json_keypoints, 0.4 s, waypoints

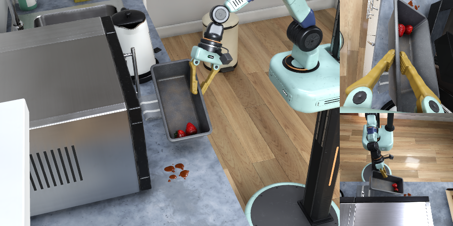R 438 98 135, 41 34 -85, 91 -4 42, 3. Camera 730 1159 923, -15 -77 -62, -97 24 -7
{"arm": {"points": [388.9, 57.8, 236.4, 427.7, 98.4, 129.8, 448.8, 97.5, 139.6]}}

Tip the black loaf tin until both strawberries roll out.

{"arm": {"points": [380.9, 29.2, 244.6, 422.2, 61.0, 136.0, 440.3, 60.9, 144.7]}}
